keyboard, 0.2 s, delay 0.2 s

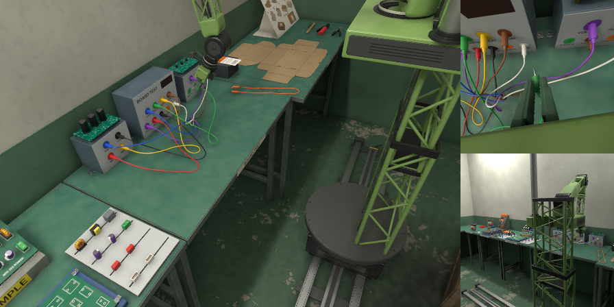R -182 665 1204, -46 87 16, 31 -1 95, 12. Base. Camera 790, -3 65 76, 100 5 0

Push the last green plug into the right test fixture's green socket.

> f3 w13 i7 e2 l3 x11
